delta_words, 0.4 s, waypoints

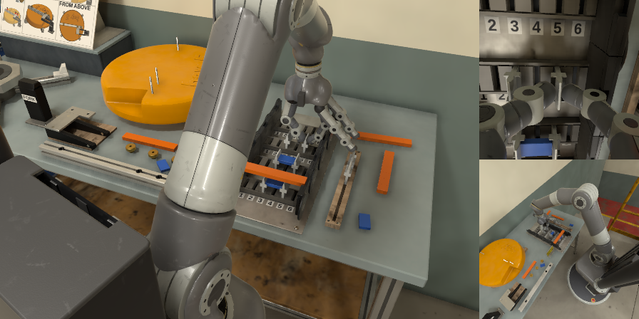R 173 610 854, 8 100 -3, 92 -9 -38, 5, tips 0 -15 176, 30 116 164, 0 13 179, -30 119 162. Base. Camera 672, 0 63 78, 100 0 0

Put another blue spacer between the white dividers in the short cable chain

R right 0 open 7t500497500i500504497m500504500r500503497 B500500500
